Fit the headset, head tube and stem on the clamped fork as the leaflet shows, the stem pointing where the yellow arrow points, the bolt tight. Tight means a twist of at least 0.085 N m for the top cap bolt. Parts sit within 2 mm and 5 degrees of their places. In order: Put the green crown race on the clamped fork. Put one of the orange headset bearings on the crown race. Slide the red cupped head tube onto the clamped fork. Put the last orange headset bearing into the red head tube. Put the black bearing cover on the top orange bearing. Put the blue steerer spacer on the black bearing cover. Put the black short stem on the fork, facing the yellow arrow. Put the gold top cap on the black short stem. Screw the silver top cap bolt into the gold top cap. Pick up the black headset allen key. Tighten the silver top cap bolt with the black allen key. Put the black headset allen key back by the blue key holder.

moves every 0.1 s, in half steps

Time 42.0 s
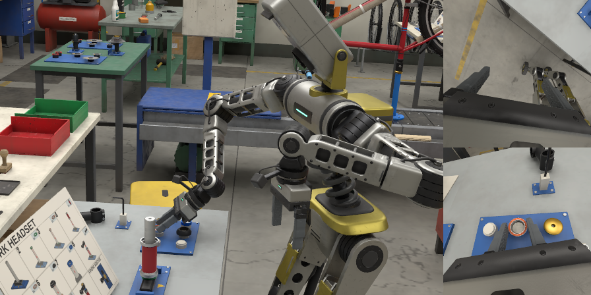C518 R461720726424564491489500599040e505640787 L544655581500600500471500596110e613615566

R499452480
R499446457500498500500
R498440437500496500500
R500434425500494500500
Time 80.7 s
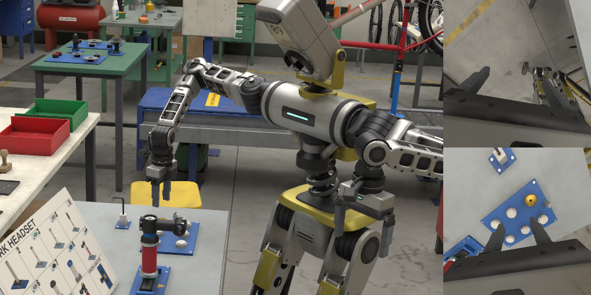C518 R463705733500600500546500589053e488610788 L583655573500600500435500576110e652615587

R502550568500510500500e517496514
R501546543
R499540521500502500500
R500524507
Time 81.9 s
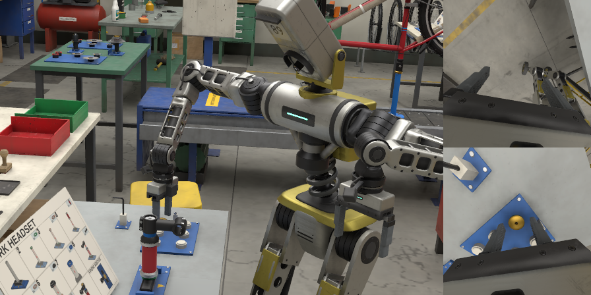C518 R463723744500600500550500587053e485613786 L583655573500600500435500576110e652615587

R500520500
R500506500
hold
R500500500500500500460
R500500500500500500460
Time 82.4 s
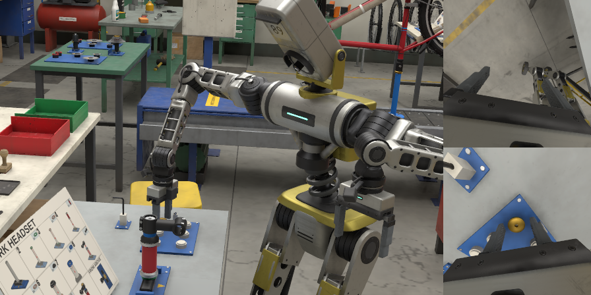C518 R463724744500600500550500587048e484614785 L583655573500600500435500576110e652615587

R500500500500500500460
R500500500500502500490
R500500500500500500490
R500500500500500500490
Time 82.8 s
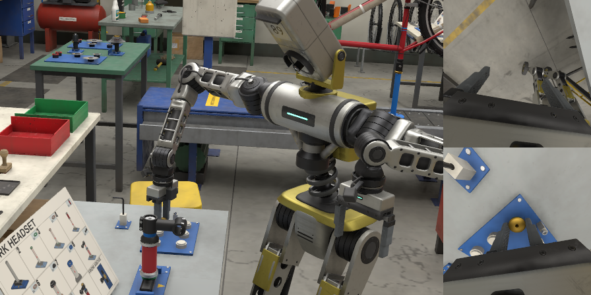C518 R463724743500600500550500586034e484614785 L583655573500600500435500576110e652615587

hold
hold
hold
hold
R500484500
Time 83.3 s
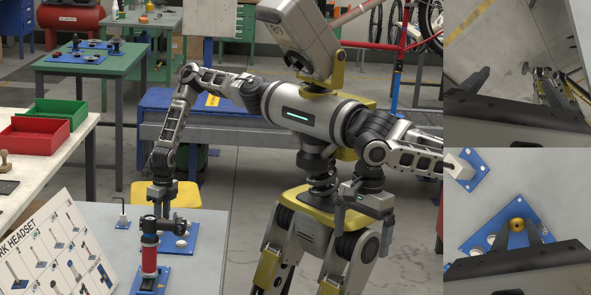C518 R463724743500600500550500586034e484614785 L583655573500600500435500576110e652615587

R500466496500498500500
R501452477500494500500
R500448452500488500500
R498444430500482500500
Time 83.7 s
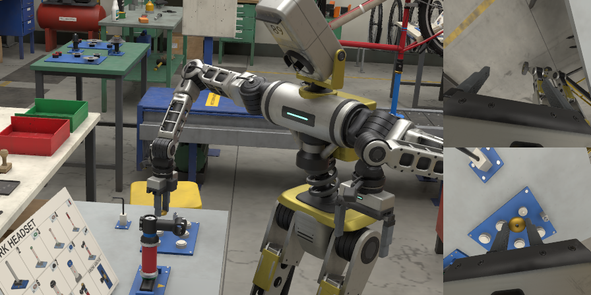C518 R463714737500600500545500589034e486612787 L583655574500600500435500576110e652615587

R499440416500476500500
R499436409500474500500
R499436409500476500500
R499438409501476498500
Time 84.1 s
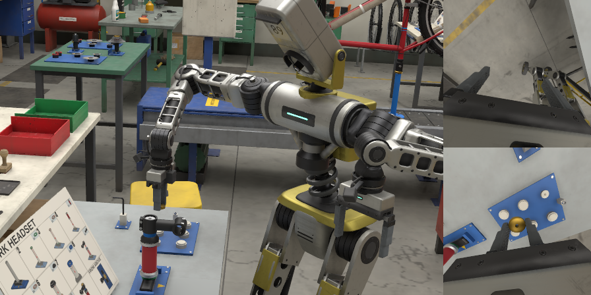C518 R463700718500600500528500596034e481615782 L583655573500600500435500576110e652615587

R499438409500476500500
R499436409500476500500
R499436409500476500500e452506438
R499438409500474500500e451500428
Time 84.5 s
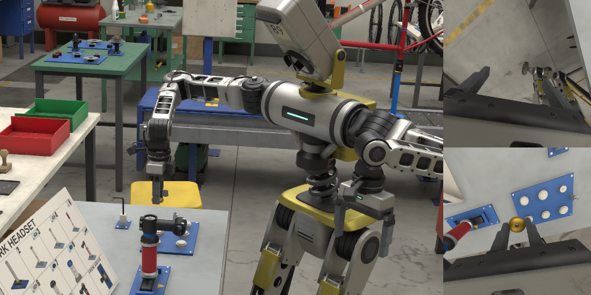C518 R463686698500600500510500600034e471618770 L583655574500600500435500576110e652615587

R498438411500474500500
R498438411500476500500
R499438409500476500500
R500444405500476500500
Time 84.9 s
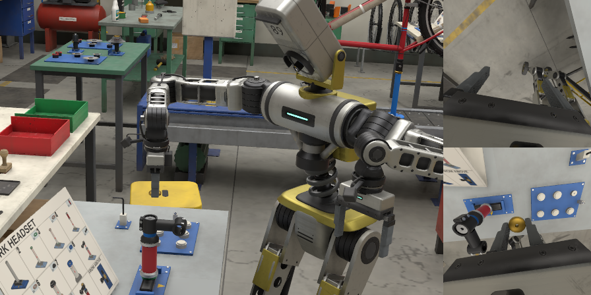C518 R463673679500600501491499600034e462617753 L583655574500600500435500576110e652615587

R500456400500474500500
R499474395498474499500
R499490395498474499500
R499506406499478502500
